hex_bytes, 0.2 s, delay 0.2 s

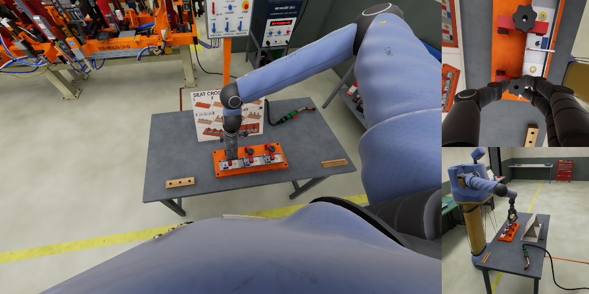R 43 737 420, 0 100 0, 20 0 -98, 24, tips 0 -24 177, 15 22 178, -15 23 178. Base. Head -8 58. Camera 844, 0 85 53, 100 0 0

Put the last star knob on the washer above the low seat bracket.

80480A8017F77FEC8CF07800800800800800800800800800800800800800800
